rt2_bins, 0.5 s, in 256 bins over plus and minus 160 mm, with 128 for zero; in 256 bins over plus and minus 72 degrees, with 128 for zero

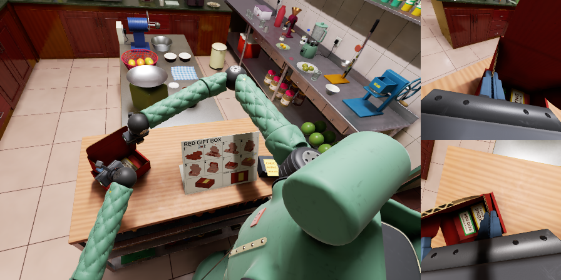R 813 -205 186, 39 -11 -91, -33 -95 -3, 2. L 845 -9 162, 87 -6 -49, -4 -100 3, 2. Base. Camera 258 257 1006, 21 -63 -75, -88 -45 13

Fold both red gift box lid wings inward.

0 100 133 100 122 98 131 209 108 134 100 121 89 127 255 128 128 128
